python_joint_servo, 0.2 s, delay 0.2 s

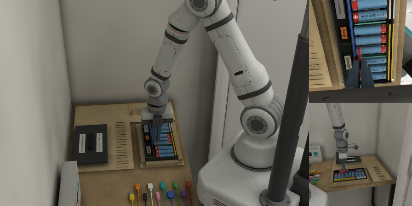R joints -10 27 135 -1 18 57, 422 60 66, 0 -1 -100, -73 -68 0, 3. Torso joints 526. Base. Camera -361 1096 1102, 50 -65 -56, -79 -61 0
arm.servo_j([-0.167, 0.468, 2.353, -0.020, 0.317, 1.002])
arm.gripper.move(0.003)
torso.move(0.526)
base.move(0.000, 0.000, 0.000)

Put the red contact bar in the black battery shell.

arm.servo_j([-0.264, 0.484, 2.375, 0.001, 0.279, 1.079])
arm.gripper.move(0.000)
